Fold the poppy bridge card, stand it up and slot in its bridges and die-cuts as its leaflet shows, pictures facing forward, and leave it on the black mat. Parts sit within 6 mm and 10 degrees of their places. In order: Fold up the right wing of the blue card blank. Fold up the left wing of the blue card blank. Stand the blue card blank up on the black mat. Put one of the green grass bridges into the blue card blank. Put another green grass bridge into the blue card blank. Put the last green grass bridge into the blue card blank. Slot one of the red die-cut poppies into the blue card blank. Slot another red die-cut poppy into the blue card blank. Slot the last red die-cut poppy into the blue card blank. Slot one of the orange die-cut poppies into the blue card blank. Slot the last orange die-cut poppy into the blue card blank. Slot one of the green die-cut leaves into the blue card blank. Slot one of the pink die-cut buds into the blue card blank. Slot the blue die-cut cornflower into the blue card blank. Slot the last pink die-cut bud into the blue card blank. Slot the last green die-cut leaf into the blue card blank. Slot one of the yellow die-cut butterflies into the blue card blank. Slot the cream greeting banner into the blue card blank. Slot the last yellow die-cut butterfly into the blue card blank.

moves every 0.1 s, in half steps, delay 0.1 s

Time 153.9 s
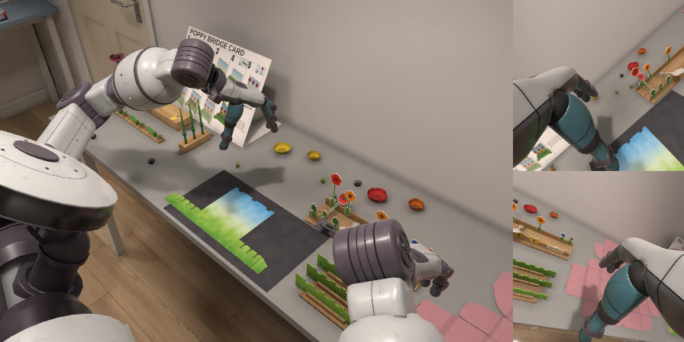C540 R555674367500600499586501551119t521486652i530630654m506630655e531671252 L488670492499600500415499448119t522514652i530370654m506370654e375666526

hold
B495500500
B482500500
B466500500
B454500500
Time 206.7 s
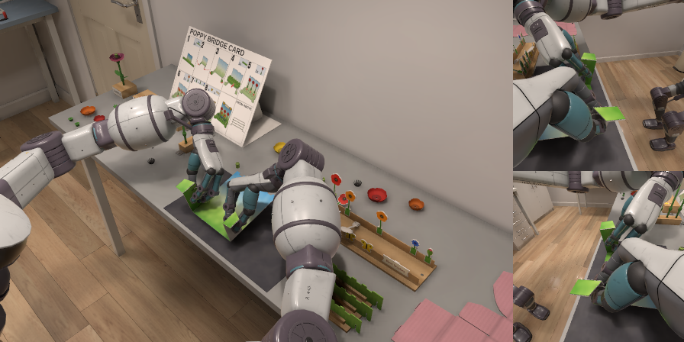C540 R478714455466585459432508573000t521548653i529564655m506567653e510684351 L449713484461586466429496570000t521453653i529435654m505434654e347690506

R507490508527500478500 L507490510524500475500
R508490506525500476500 L508490509524500475500
R508492509525498476500 L507492510524500475500
R509496512525498476500e513490472 L509496512524500475500
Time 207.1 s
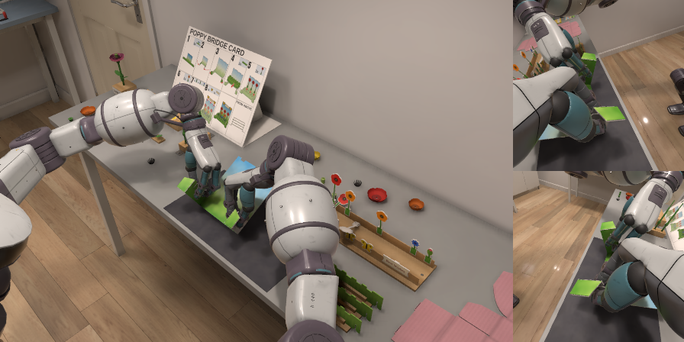C540 R480712458483596477433506574000t521548653i529564655m506567653e513682345 L451711487478596483429496570000t521453653i529435654m505435654e340687507

R509500512524500478500e514492471 L509500514524500475500e460482500
R512500511524500478500 L510502513524500475500
R512504511525498476500 L510502513524500475500
R513506512525498476500 L510504513522500474500
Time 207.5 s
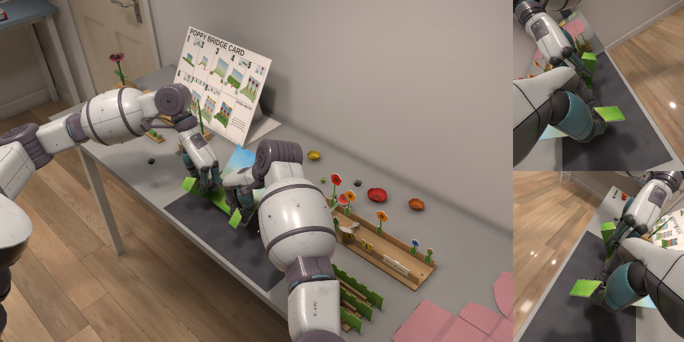C540 R483712461500600494433504574000t521548653i529564655m506567653e516680340 L454711490497600501428497569000t521453653i529435654m505435654e333684507

R510508513527500478500 L509508514523500472500
R510510513527500478500 L509510514525500474500
R510514510525498476500 L509512512524500475500
R510516510525498476500e504510471 L509514512524500475500
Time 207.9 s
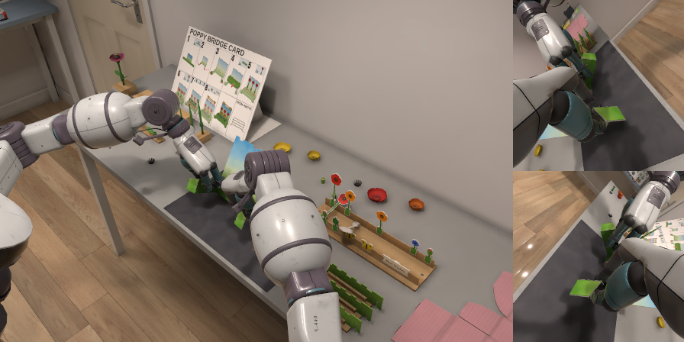C540 R486714465518597514433502575000t521548653i529564655m506567653e517683333 L457713494516597518428499569000t521453653i529435654m505435654e324682506

R510516510526498475500t503515495i500489496m500498500 L509518512525500474500
R510518510526498475500 L507518510525500474500
R508522509524500475500 L506522509524500475500
R508524506524500475500 L506522509524500475500
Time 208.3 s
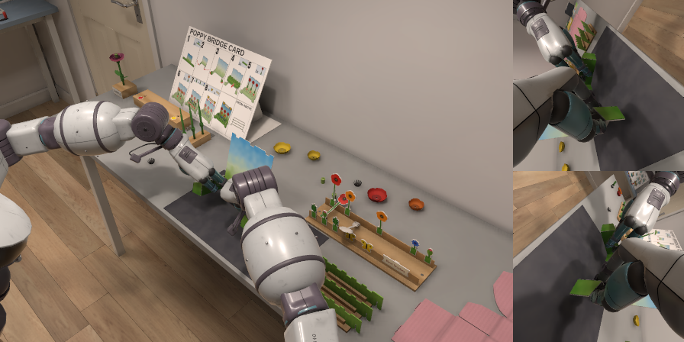C540 R489717468535588532432501574000t522548653i530564655m505568654e518686327 L460716497533587535428500569000t521453653i529435654m505435654e315678504

R504524505525498476500 L504524508524500475500
R503524502524498478500 L502524504522502477500
R502522501515500486500 L502522501515502484500
R502520501505500494500 L500520500
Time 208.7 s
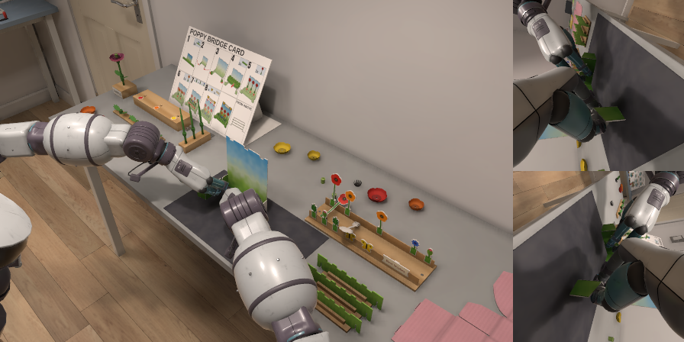C540 R491721470549574546432500573000t522548653i530564655m505568654e517694321 L462720500548573549428500570000t521453653i529436654m505434654e307674502

R502516501 L499516502
R500510500 L499512502
R498506499
hold
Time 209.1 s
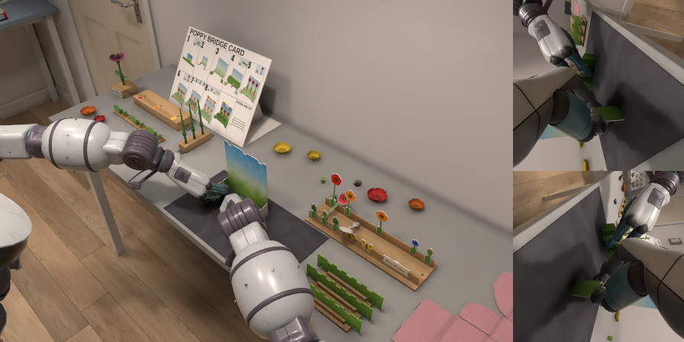C540 R491724470551571548432500573000t522548653i530564655m505567654e516697320 L462723500550570550429501570000t521453653i529436654m505434654e306674501

hold
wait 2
Rt501507498i499494498m500498499 Lt500493498i500504498m500502499
Rt501500500i500499500m500499500 Lt499500500i500501500m500501500
Rt500499500i500501500m500501500 Lt500501500i500499500m500499500
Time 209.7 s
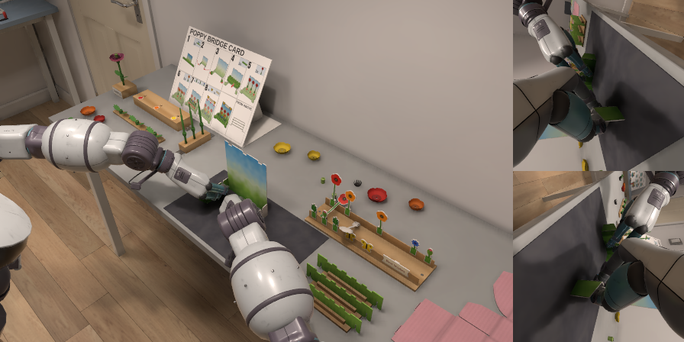C540 R491724470551571548432500573000t522548653i530564655m505568654e516697320 L462723500550570550429501570000t521453653i529435654m505434654e306674501

hold
Rt500500499i500501500m500502500 Lt500501500i500499500m500499500
Rt500499500i500501500m500502500 Li500499500m500499500
Rt500495500i500506499m500505500 Lt500505500i500494500m500495500
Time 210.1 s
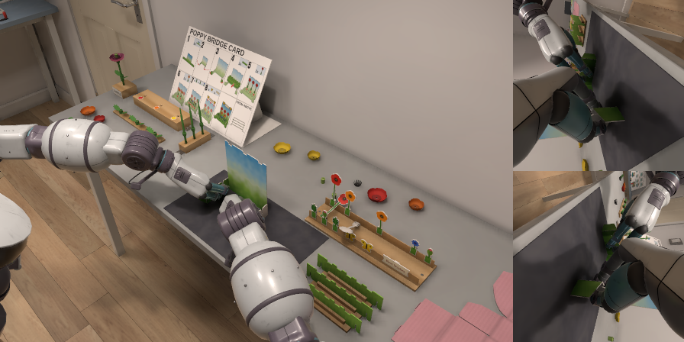C540 R491725470551571548432500573001t521546653i530566655m505569654e516697320 L462723500550570550429501570001t521455653i529434655m505433654e306674501

Rt500491500i500511498m500508500 Lt501509500i500489500m500490500
Rt500490500i500516500m500510500 Lt501511500i500487500m500488500
Ri500511500m500508500 Li500490500m500491500
Rt500497500 Lt500503500
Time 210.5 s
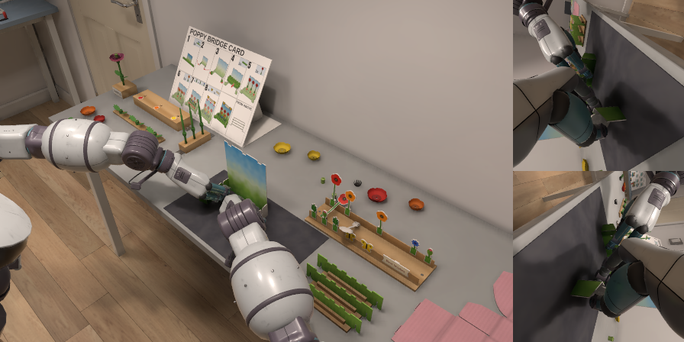C540 R491725470551571548432500573018t521538653i530576654m505577654e516697320 L462723500550570551428501570018t522463653i529424655m505424654e306674501

hold
hold
Li501500500
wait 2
R495494496 L496494495
R488484489 L487484488
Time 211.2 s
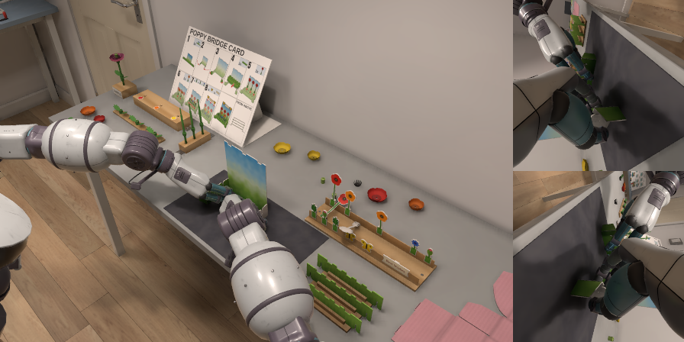C540 R491725470551571548432500573026t521535653i530581654m505581654e516697320 L462723500550570550428501570026t522466653i530419655m505419654e306674501

R483470480500506500500 L478470483500494500500
R483456472500516500500e506488499 L472458484500484500500
R486450469500524500500 L469452484500478500500
R487450468500526500500 L468450486500476500500
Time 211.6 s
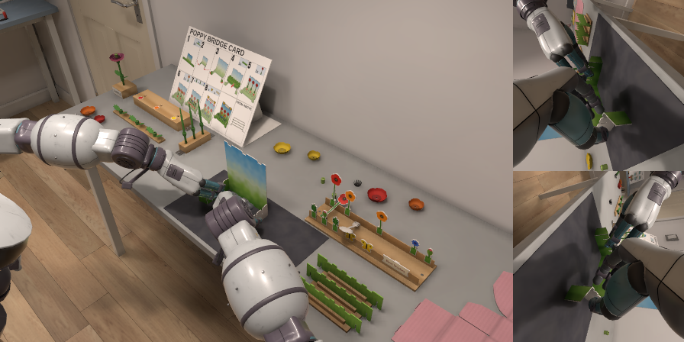C540 R488717465555571544438500578026t521535653i530582654m505581654e517696319 L457716497546570554423501564026t522466653i530419655m505419654e302668501

R487456470499524502500 L471454488500476500500
R491460476498522499500 L476462489500480500500
R492474484498514499500 L483474492500486500500
R495490494 L491488498
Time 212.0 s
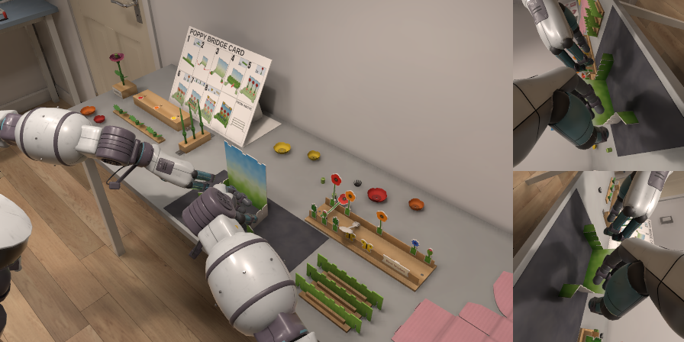C540 R486708459561571534452500588026t521535653i530582654m505581654e517694321 L450706494537570561414501551026t522466653i530419655m505419654e299661500

R500498500500502500500
R502500501
hold
Rt500498500i499502501m501499500
Rt500488502i498514503m501492495
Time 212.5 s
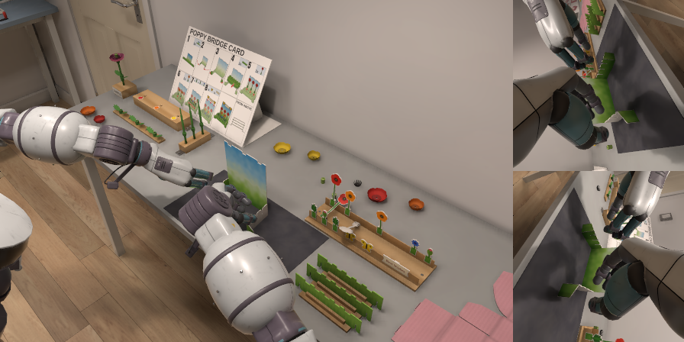C540 R486707458562571533453500588026t521535653i530582654m505581654e517694322 L450706494536570562413501549026t522466653i530419655m505419654e298660499

Rt500473503i496531503m502475471
Rt500460500i494536500m502473450
Rt501467497i494532495m502484454
Rt500477496m501499471
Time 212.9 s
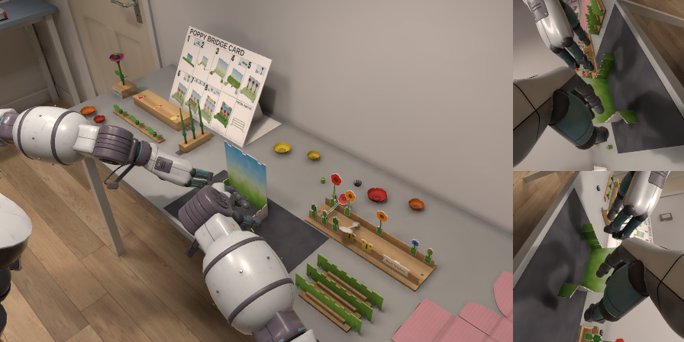C540 R486707458562571533453500588054t521509656i526611658m507557625e517694322 L450706494536570562413501549026t522466653i530419655m505419654e298660499

Rt500489497i498509497m500501487
hold
Rm500499497
Rm500500498
